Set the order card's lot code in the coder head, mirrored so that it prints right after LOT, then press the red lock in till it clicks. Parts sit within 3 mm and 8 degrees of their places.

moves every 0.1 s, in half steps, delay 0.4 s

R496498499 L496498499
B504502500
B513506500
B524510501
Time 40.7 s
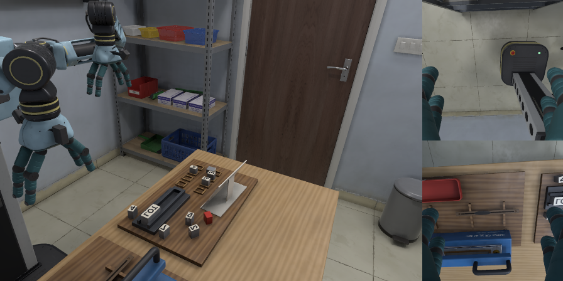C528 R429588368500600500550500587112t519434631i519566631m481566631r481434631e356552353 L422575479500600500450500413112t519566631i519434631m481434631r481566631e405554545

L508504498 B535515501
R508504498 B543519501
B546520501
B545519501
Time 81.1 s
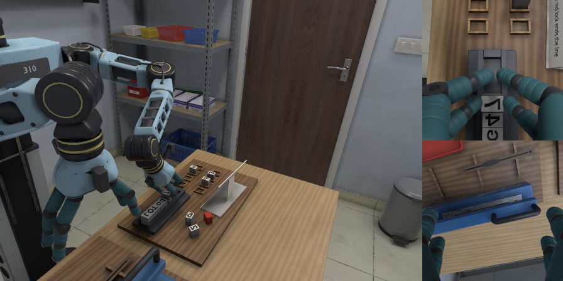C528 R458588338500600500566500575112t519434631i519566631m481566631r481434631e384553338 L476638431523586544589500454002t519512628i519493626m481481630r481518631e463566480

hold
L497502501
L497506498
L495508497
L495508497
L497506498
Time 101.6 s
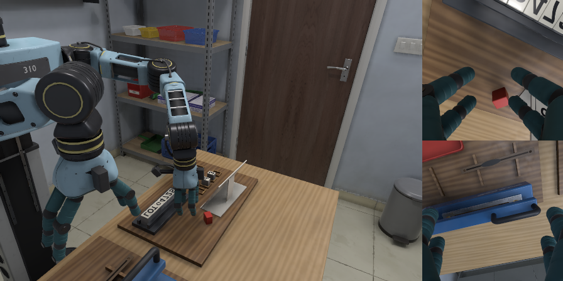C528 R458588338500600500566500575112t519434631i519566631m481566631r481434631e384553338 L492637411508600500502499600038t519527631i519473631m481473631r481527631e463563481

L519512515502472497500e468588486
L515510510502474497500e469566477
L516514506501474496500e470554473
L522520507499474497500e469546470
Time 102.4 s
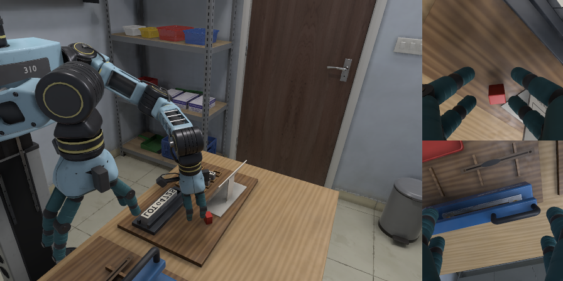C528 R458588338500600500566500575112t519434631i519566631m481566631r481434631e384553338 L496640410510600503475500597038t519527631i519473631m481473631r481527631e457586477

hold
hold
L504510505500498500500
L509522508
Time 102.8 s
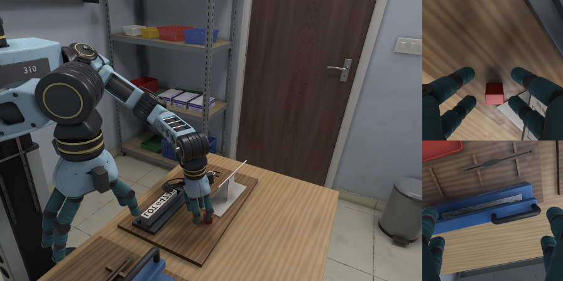C528 R458588338500600500566500575112t519434631i519566631m481566631r481434631e384553338 L499643411510599504465500594038t519527631i519473631m481473631r481527631e454591474

L512528511
L511524509t500494500i500506500m500505500r500494500
L506518506t500495500i500504500m500504500r500496500
Lt500495499i500507499m500507499r500493499
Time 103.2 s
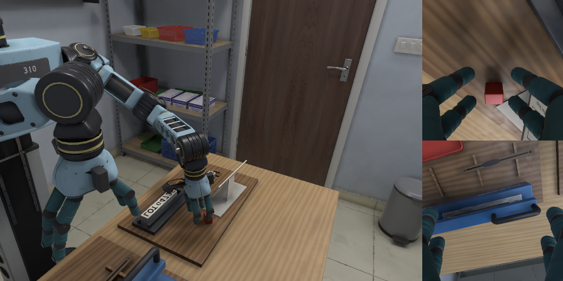C528 R458588338500600500566500575112t519434631i519566631m481566631r481434631e384553338 L500644411510599504464500593038t519527631i519473631m481473631r481527631e454591474

L499506502t500495500i500504500m500504500r500496500
Lt500495500i500504500m500504500r500496500
Li500504501m500503501r500496501
Lt500496500i500504500m500501500r500501500
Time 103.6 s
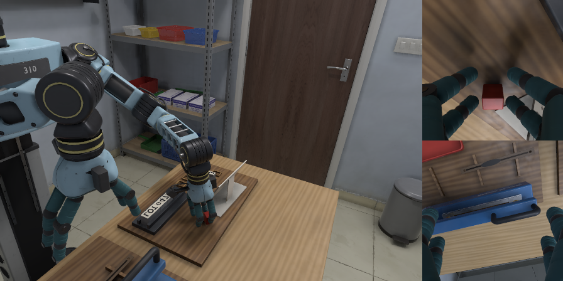C528 R458588338500600500566500575112t519434631i519566631m481566631r481434631e384553338 L502648412510599504464500593030t519523631i519477631m481477631r481523631e453591474

Lt500499500i500501500m500502500r500498500
Lt500496499i500505498m500507498r500493498
Lt500494497i500509496m500512496r500487496
Lt500493497i500510496m500513495r500487495
Lt500496498m500512496
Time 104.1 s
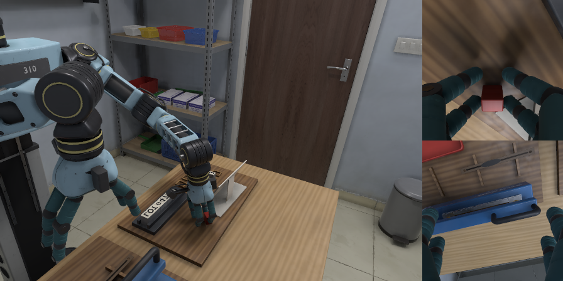C528 R458588338500600500566500575112t519434631i519566631m481566631r481434631e384553338 L502649412510599504464500593017t519516631i519483631m481480631r481520631e453591474

hold
hold
L485474497500504500500
L470450494500514500500
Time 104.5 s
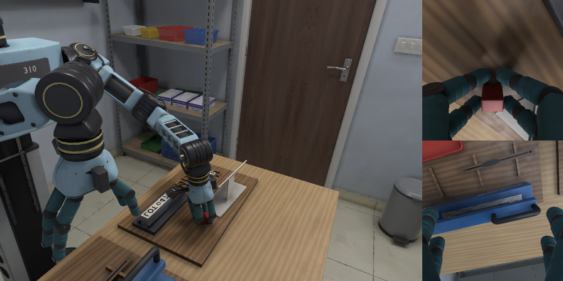C528 R458588338500600500566500575112t519434631i519566631m481566631r481434631e384553338 L502649412510599504464500593003t519510628i519491628m481481631r481519631e453591474

L449430504500546500500
L434428523500582500500
L432442544500612500500
L437460559502630501500
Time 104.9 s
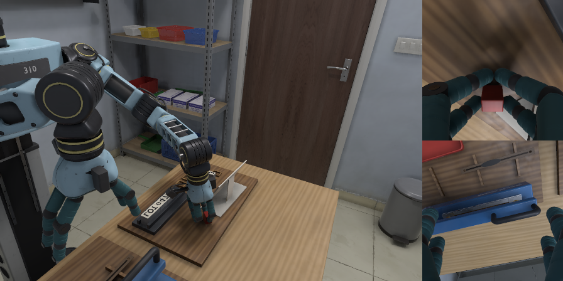C528 R458588338500600500566500575112t519434631i519566631m481566631r481434631e384553338 L501647412510599504465500594000t519509628i519493627m481481631r481519631e453591474

L448476571502638501500
L460484579502642501500
L473490588502642501500
L483492597502644501500
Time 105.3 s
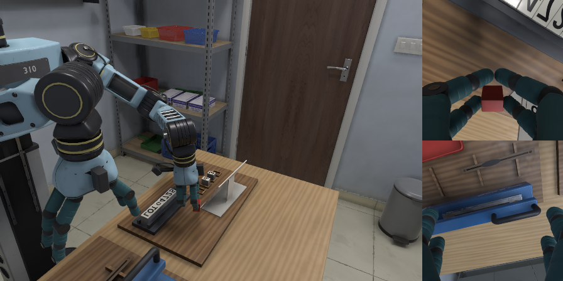C528 R458588338500600500566500575112t519434631i519566631m481566631r481434631e384553338 L491636415512599498510501600000t519509628i519493627m481481631r481518631e455592484

L495496605503644502500
L505498609502642501500
L509502602501632503500
L508506589501618503500
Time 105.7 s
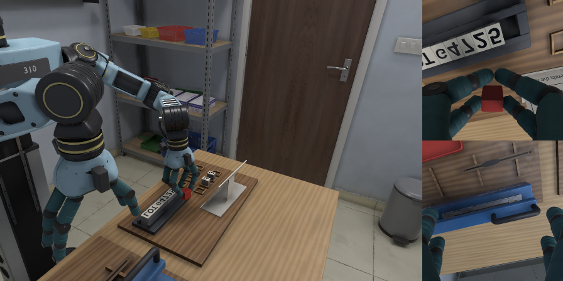C528 R458588338500600500566500575112t519434631i519566631m481566631r481434631e384553338 L485633428508599491578499562000t519509628i519493627m481481631r481518631e456589502

L506512567502590501500
L503518545500562500500
L501516524500536500500
hold
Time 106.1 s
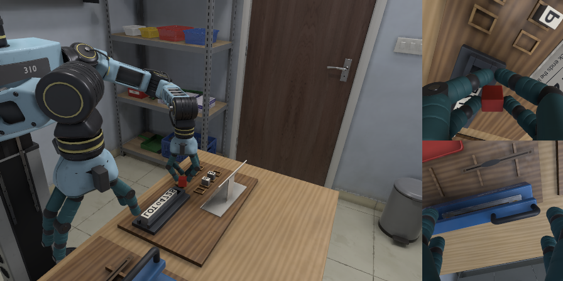C528 R458588338500600500566500575112t519434631i519566631m481566631r481434631e384553338 L486633445499599489599500489000t519509628i519493627m481481631r481518631e453583518

hold
hold
hold
L486508481
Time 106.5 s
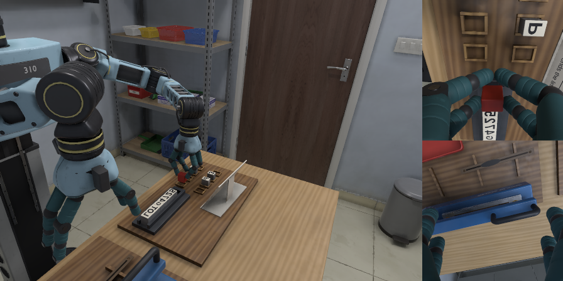C528 R458588338500600500566500575112t519434631i519566631m481566631r481434631e384553338 L487636452495599490589500455000t519509628i519493627m481481631r481518631e451581524

L475516462
L471520454
L474516459
L483512472
L489508483
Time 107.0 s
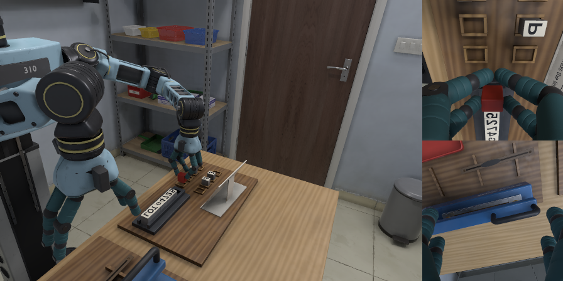C528 R458588338500600500566500575112t519434631i519566631m481566631r481434631e384553338 L486637452495599490589500454000t519509628i519493627m481481631r481518631e451581524

L493508493
L495510497500498500500
L497512501
L497512501
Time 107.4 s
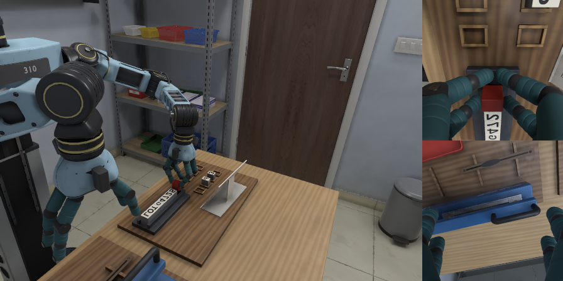C528 R458588338500600500566500575112t519434631i519566631m481566631r481434631e384553338 L483640445495599490589500454000t519509628i519493627m481481631r481518631e452584520

hold
L497504501
hold
hold
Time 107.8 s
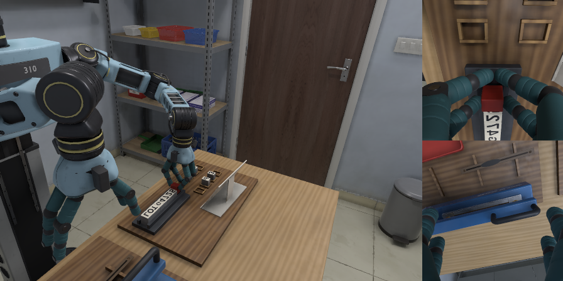C528 R458588338500600500566500575112t519434631i519566631m481566631r481434631e384553338 L482642444495599490589500454000t519509628i519493627m481481631r481518631e452585519

hold
hold
L497502501
L497506501
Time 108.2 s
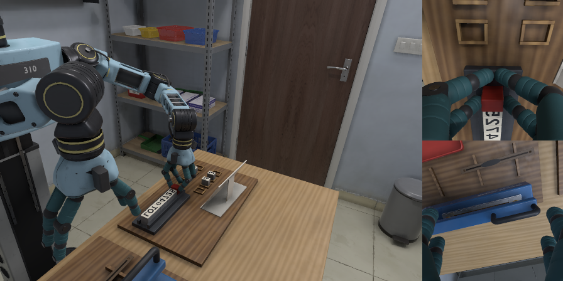C528 R458588338500600500566500575112t519434631i519566631m481566631r481434631e384553338 L482643444495599490589500455000t519509628i519493627m481481631r481519631e452585519

L497508501
L497506501i500499500r500488496
L497504501t500504501i500495501m500507497r500493497
Lt500511503i500487504m500499500r500501500
Lt500516503i500482504m500493500r500507500
Lt500513502i500485503m500492501r500508501
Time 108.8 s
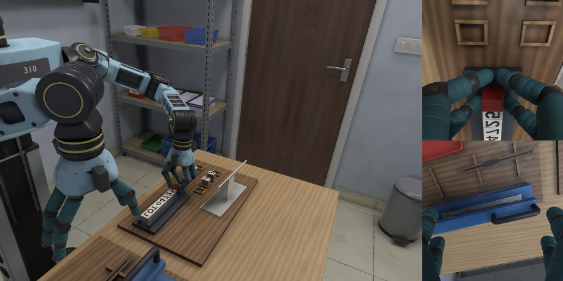C528 R458588338500600500566500575112t519434631i519566631m481566631r481434631e384553338 L482644444495599490589500455000t519509628i519493627m481481631r481519631e452585519

Lm500493500
Lm500497500r500503500
hold
hold
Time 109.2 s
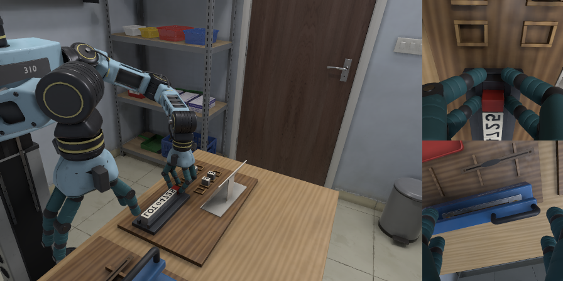C528 R458588338500600500566500575112t519434631i519566631m481566631r481434631e384553338 L482644444495599490589500455020t519519631i519483630m481479631r481521631e452586519

hold
L497486498512500493500t500504500i500496500m500496500r500503500
L496474495523500487500t500495500i500505500m500505500r500495500
L494466494539500478500t500495500i500505500m500505500r500495500
L494464491549500473500i500505500m500505500
